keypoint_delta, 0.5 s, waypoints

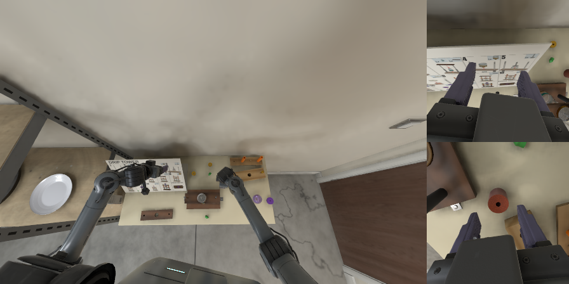R 63 945 142, 0 100 0, 11 0 99, 61. L -289 744 189, 8 91 41, 98 0 -19, 69. Base. Head 11 66. Camera 1038, 0 91 41, 100 0 0

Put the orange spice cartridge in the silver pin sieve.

R500546501501501499500501499 L500500500 B500500500 E499500
